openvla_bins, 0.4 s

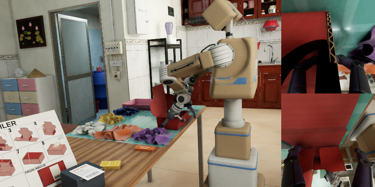R 305 168 1755, -21 84 -50, 86 -8 -50, 126, tips 0 -82 142, 0 80 143. L 143 217 1584, -48 79 38, -46 15 -88, 4, tips 0 10 130, 0 -11 129. Base. Camera 1287, -7 -98 -16

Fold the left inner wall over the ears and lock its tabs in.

128 128 128 128 128 128 255 128 128 128 128 128 128 128 134 129 135 122 145 0 128 128 128 128 128 128 128 128 128
